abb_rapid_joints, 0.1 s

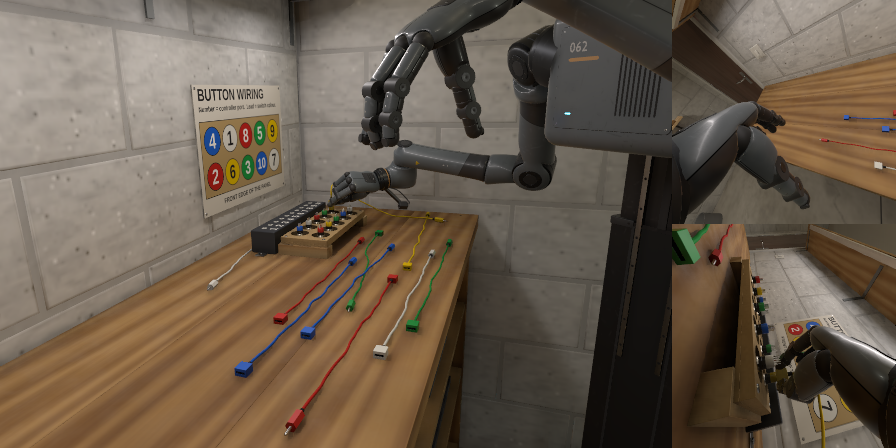R joints -26 16 52 102 102 -48 -116, 348 -643 929, 68 -49 -55, 73 48 49, 0, tips 11 36 123, 25 60 125, 6 45 63, -14 43 56. L joints 48 46 -28 119 43 -102 53, 586 152 1189, 0 0 -100, -100 0 0, 96, tips 17 13 122, 29 -106 123, 6 -107 125, -18 -107 121. Torso joints 743. Base. Camera 861 557 1226, -38 -89 -27, -92 40 -2
T_ROB_R: MoveAbsJ [-26.4,15.8,51.9,101.5,102.3,-47.7,-115.8], vmax, fine, tool0;
T_ROB_R: g_MoveTo 0.5;
T_ROB_R: Set_thumb [11.0,35.6,122.5];
T_ROB_R: Set_index [24.7,60.3,124.6];
T_ROB_R: Set_middle [5.6,44.9,63.1];
T_ROB_R: Set_ring [-13.6,43.0,56.4];
T_ROB_L: MoveAbsJ [47.9,45.8,-27.6,119.0,42.9,-102.1,52.7], vmax, fine, tool0;
T_ROB_L: g_MoveTo 96.0;
T_ROB_L: Set_thumb [16.9,12.6,122.0];
T_ROB_L: Set_index [29.1,-106.0,123.5];
T_ROB_L: Set_middle [5.6,-106.9,124.6];
T_ROB_L: Set_ring [-18.0,-107.0,121.0];
Set_torso [742.6];
Set_base [0.0,0.0,0.0];

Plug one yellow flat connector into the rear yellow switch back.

T_ROB_R: MoveAbsJ [-26.4,15.9,51.9,101.5,102.4,-47.7,-115.8], vmax, fine, tool0;
T_ROB_R: g_MoveTo 0.0;
T_ROB_R: Set_thumb [12.6,39.0,121.6];
T_ROB_R: Set_index [24.7,56.8,123.6];
T_ROB_R: Set_middle [5.6,45.0,63.8];
T_ROB_R: Set_ring [-13.4,42.6,56.9];
T_ROB_L: MoveAbsJ [47.9,45.8,-27.6,119.0,42.9,-102.0,52.7], vmax, fine, tool0;
